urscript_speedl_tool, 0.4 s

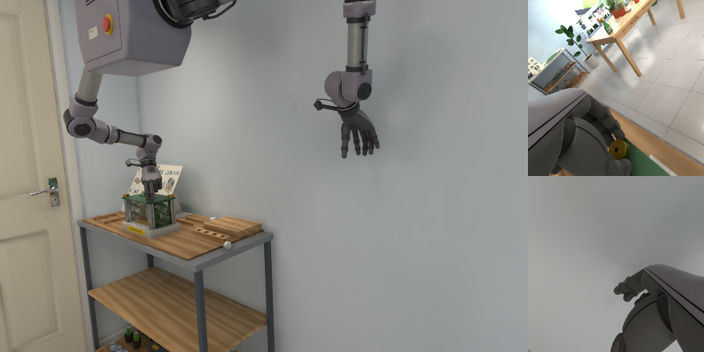R 275 87 1036, 0 100 0, 66 0 75, 96, tips 15 -12 123, 26 105 124, 5 106 125, -16 106 122, -40 102 103. L -495 277 1377, 0 100 0, -42 0 91, 23, tips 15 -28 124, 22 -65 125, 5 -66 125, -12 -43 56, -28 -40 50. Base. Camera 453, -1 14 99, 100 4 0

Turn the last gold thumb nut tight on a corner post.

speedl(in_tool([0.000, 0.000, 0.000, 0.00, 0.00, 0.00]), a=5) # right
rq_move(0) # right
set_thumb([0.000, 0.000, 0.000]) # right
set_index([0.000, 0.000, 0.000]) # right
set_middle([0.000, 0.000, 0.000]) # right
set_ring([0.000, 0.000, 0.000]) # right
set_little([0.000, 0.000, 0.000]) # right
speedl(in_tool([-0.002, -0.002, 0.001, 0.01, -0.01, -1.22]), a=5) # left
rq_move(165) # left
set_thumb([0.001, 0.021, 0.001]) # left
set_index([0.001, -0.017, 0.000]) # left
set_middle([0.000, -0.014, 0.000]) # left
set_ring([-0.001, 0.003, 0.011]) # left
set_little([0.002, 0.006, 0.014]) # left
set_base([0.000, 0.000, 0.000])
